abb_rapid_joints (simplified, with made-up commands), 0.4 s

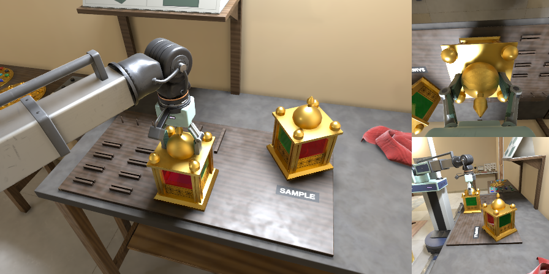R joints -60 94 114 114 0 -94 150, 392 596 167, 0 0 -100, -100 0 0, 72. Torso joints 662. Camera 628 131 659, -26 70 -67, 95 30 -6
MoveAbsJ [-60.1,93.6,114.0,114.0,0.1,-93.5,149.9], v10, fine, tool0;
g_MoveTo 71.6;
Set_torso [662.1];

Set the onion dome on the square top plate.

MoveAbsJ [-60.1,93.5,114.1,114.1,0.1,-93.5,149.9], v10, fine, tool0;
g_MoveTo 85.7;
